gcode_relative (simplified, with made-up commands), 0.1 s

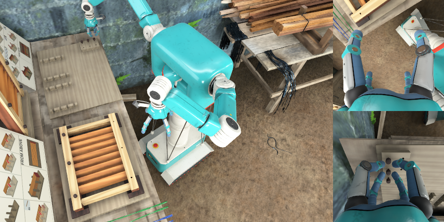R 218 -714 96, 1 0 -100, 88 48 1, 26, tips 0 -19 123, 20 0 123, 0 20 123, -20 0 123. L 415 237 343, 0 0 -100, 0 -100 0, 126, tips 0 73 123, 73 0 123, 0 -73 123, -73 0 123. Base. Camera 805 691 1253, -41 -42 -81, -78 63 6

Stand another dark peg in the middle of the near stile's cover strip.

T1 G91 G1 X0.8 Y0.0 Z-8.0 A0.0 B0.0 C0.0 S25.6
